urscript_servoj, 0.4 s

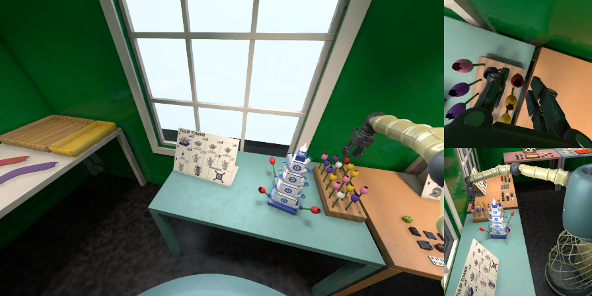R joints 100 30 43 35 -48 -69 -7, 1024 -521 199, 11 1 -99, 4 -100 0, 44. Torso joints 650. Base. Camera 134 22 792, 76 21 -61, 27 -96 0
servoj([1.7417, 0.5213, 0.7479, 0.6067, -0.8429, -1.1972, -0.1159])
rq_move(154)
set_torso([0.650])
set_base([0.000, 0.000, 0.0000])

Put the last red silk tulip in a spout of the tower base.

servoj([1.7326, 0.5226, 0.7449, 0.6085, -0.8423, -1.1838, -0.1153])
set_base([0.000, 0.000, -0.0001])
